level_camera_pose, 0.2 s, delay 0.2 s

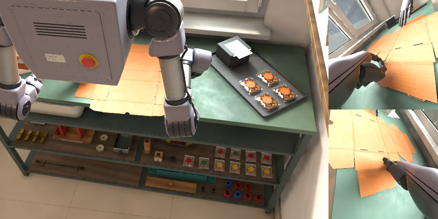R 81 1047 993, 16 97 -20, -61 25 75, 27, tips 55 104 75, 30 140 101, 5 151 105, -20 144 98, -44 120 88. L -380 1068 1100, 20 98 2, -81 17 -56, 0, tips 32 -78 95, 26 -109 122, 5 -40 64, -11 -37 59, -27 -37 55. Base. Camera 1866, -1 76 65, 100 2 0
R520762498516597480439525575027t500500500i500500500m500500500r500500500l500500500 L405767525520598502419517444000t500500500i500500500m500500500r500500500l500500500 B500500500

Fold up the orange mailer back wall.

R513762487517596479438526574028i501503497m500501498l499502497 L398767514522597498419517444000i500498499
